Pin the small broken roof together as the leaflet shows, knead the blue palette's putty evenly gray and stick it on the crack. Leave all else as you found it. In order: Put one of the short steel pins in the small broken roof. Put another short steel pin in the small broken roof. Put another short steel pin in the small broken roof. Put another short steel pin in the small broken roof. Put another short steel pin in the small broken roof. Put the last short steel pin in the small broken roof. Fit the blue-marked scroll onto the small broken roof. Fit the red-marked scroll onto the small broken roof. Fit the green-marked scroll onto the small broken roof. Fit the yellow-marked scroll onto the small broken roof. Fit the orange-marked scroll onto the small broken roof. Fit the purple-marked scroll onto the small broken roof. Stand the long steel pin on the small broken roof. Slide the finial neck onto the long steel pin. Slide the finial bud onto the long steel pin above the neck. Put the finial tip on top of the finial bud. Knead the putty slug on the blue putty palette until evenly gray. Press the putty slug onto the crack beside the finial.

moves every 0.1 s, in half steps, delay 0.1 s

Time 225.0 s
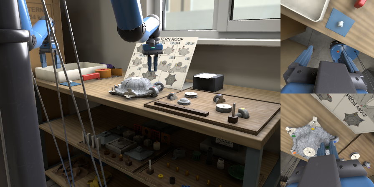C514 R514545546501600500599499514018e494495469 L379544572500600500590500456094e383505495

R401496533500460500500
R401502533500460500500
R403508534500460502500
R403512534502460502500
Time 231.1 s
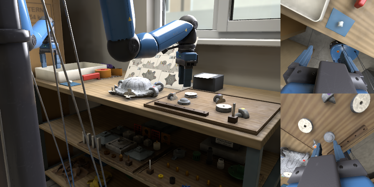C514 R548551482499600501516501401041e489507430 L379544572500600500590500456094e383505495

R577504424498564500500
R577504424498564500504
R579502425498564498500
R579504425498564498500
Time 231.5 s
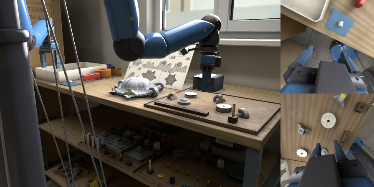C514 R567552463499600500462500408045e497506430 L379544572500600500590500456094e383505495

R577504424500564498500
R577504426500562500500
R568504434498556500500
R557506445498546498500
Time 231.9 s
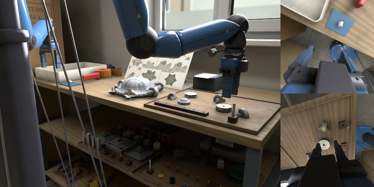C514 R582553448499600501426500432045e505505429 L379544572500600500590500456094e383505495

R535516467500528498500
R515522485500514500500
R504514496
hold
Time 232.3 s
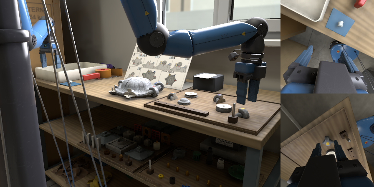C514 R590556440499600500412500453045e511503427 L379544572500600500590500456094e383505495

R500500500
hold
hold
R498512504500502500495
R493526507500506500500
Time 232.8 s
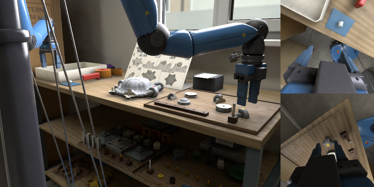C514 R590557440500600500412500453045e511503428 L379544572500600500590500456094e383505495

R493530505
R498524504500502498495
R500514502
R500504500500500500495
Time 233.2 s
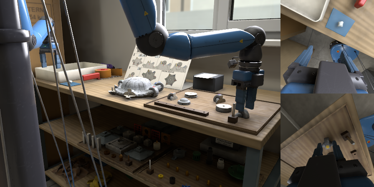C514 R589563441500600500411500455036e510503428 L379544573500600500590500456094e383505495

hold
R500498500500500500495
hold
R500500500500500500495
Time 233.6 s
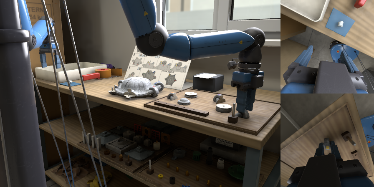C514 R589563441500600500411500455026e510503428 L379544572500600500590500456094e383505495

hold
R500500500500500500495
hold
R500502500500500500495
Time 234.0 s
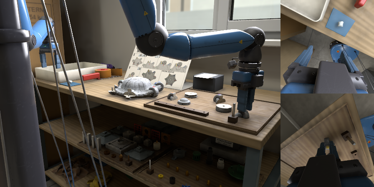C514 R589563441500600500411500455018e510503428 L379544572500600500590500456094e383505495

hold
R500502500500500500495
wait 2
R500486500500500500490
R498468504500498500500
R486462523500488500500
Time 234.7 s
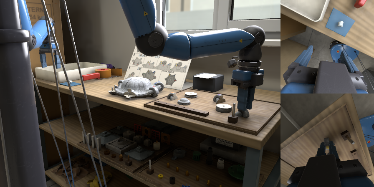C514 R589561441500600500411500455017e510503428 L379544572500600500590500456094e383505495

R472466544500476500500
R456476566500464500500
R444486583500456500500
R442490591500452502500
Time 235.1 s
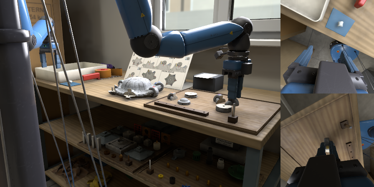C514 R582554453501600500422500437017e506504430 L379544572500600500590500456094e383505495

R442492591500452502500
R442492591502452500500
R442492589502452500500
R442492589500452502500
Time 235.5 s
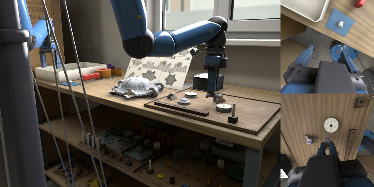C514 R567552476501600500455500411017e499505434 L379544572500600500590500456094e383505495

R442494591500452502500
R442494591502452500500
R442494591502452500500
R442496591502452500500
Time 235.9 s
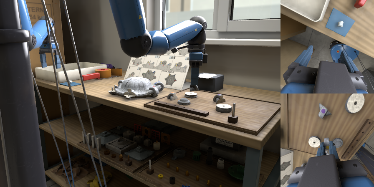C514 R556551494501600500486500401017e498505439 L379544573500600500590500456094e383505495

R442494591500452502500
R442494589500450502500
R442494589502450500500
R442494589502452500500
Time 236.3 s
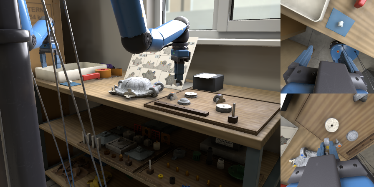C514 R543550514500600499525499403017e498503447 L379544572500600500590500456094e383505495

R442494591500452500500
R442494591500452500500
R442494591502452502500
R442492589502452502500
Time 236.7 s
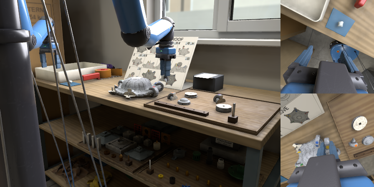C514 R530549534500600499559499419017e498498460 L379544572500600500590500456094e383505495

R442494589502452500500
R442496591502452500500
R442498589500454500500
R444500585500456500500
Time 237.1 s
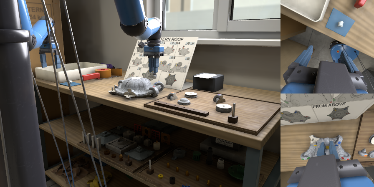C514 R517548555500600500584500446017e496490476 L379544572500600500590500456094e383505495

R451502576502458500500
R465508553502470500500
R481512530502484500500
R495508512
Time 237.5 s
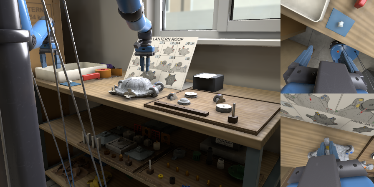C514 R507550569500600500596500470017e493476491 L379544573500600500590500456094e383505495

hold
R500500498500500500500
hold
hold
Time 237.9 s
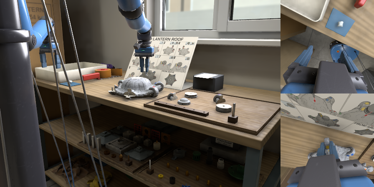C514 R507551570500600500596500472017e493473493 L379544572500600500590500456094e383505495

R497504488
R494510475
R493514469
R493514469
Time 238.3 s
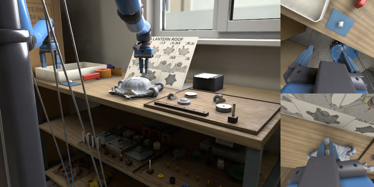C514 R506552567500600500596500472017e492477490 L379544573500600500590500456094e383505495

R494510477
R497506492
R498506498
R500510498
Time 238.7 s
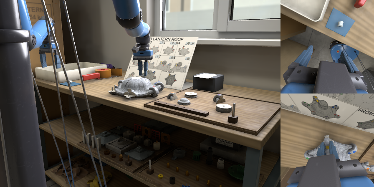C514 R505554563500600500596500472014e491482485 L379544572500600500590500456094e383505495

R500514500500500500495
R500512500
hold
hold
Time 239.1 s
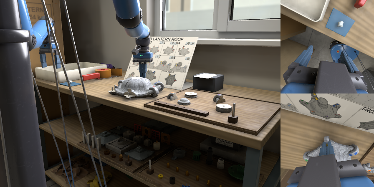C514 R505557563500600500596500472000e491482486 L379544573500600500590500456094e383505495

R503484494500498500500
R508470483500492500512
R520468456500478500500
R532472429500464500525
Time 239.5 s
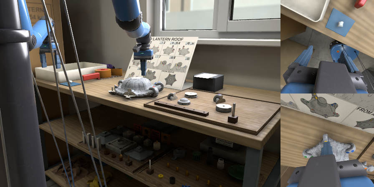C514 R506553560500600500597500477000e491484483 L379544573500600500590500456094e383505495

R540482409498454500500
R545494402498450500519
R547502400500450500500
R547504400498450500503
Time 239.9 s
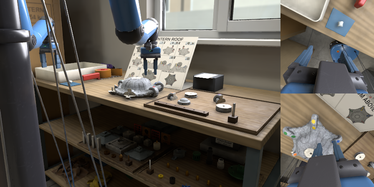C514 R515550540500600501599500511038e492496466 L379544572500600500590500456094e383505495

R545504400498448500500
R545506402498448500503
R545508402498450500500
R545508404500452500500
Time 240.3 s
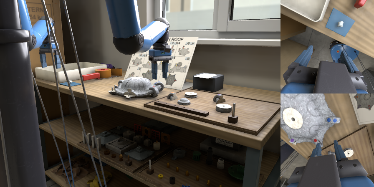C514 R525551518500600500587500549044e492504448 L379544573500600500590500456094e383505495

R540510411500456500500
R533512427498462500500
R522520456498476498500
R510524483498490498503
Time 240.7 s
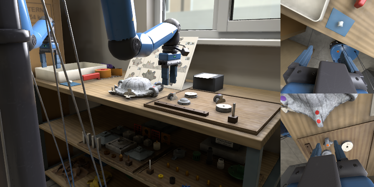C514 R533554500500600500567500574044e489507435 L379544572500600500590500456094e383505495

R503518494
R500506500500500500500
R500500500
R500498500500500500503
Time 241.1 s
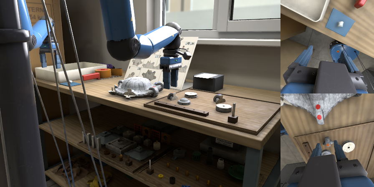C514 R534556499500600500566500575047e488507434 L379544573500600500590500456094e383505495

hold
hold
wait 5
R502500498
hold
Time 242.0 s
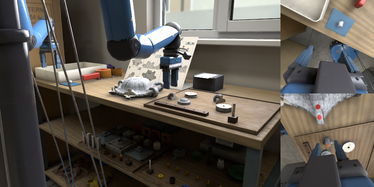C514 R534556499500600500566500575047e488507434 L379544572500600500590500456094e383505495

hold
hold
R502512496500502500495
R507524493500504500500
R507528493
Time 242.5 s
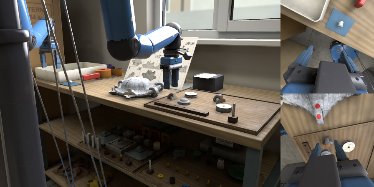C514 R534557499500600500567500574047e488507434 L379544572500600500590500456094e383505495

R502526496500500500495
R500516498
R500504500500500500495
hold
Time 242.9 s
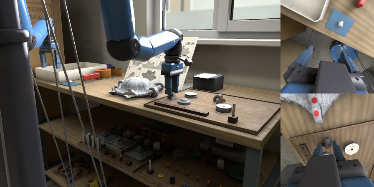C514 R535563498500600500567500574037e488507433 L379544572500600500590500456094e383505495

R500498500502500500495
hold
R500500498500500500495
hold
